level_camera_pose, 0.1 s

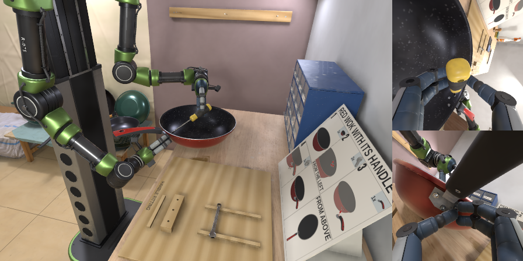R -95 497 827, 76 -41 51, 22 -57 -79, 0, tips 0 -8 129, 12 8 131, -12 4 129. L 32 426 924, 3 59 -81, 0 -81 -59, 25, tips 0 21 144, 12 -21 145, -12 -21 146. Base. Camera 1439, 1 49 87, 100 -2 0
R476624457576459551522443421000t500500500i500500500m500500500 L508606481503559419500419441025t500500500i500500500m500500500 B500500500

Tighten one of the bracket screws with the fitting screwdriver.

R476624457576459551522443421001t500503498i500496498 L508606481503559419500419441010t500473487i500523491m500523491
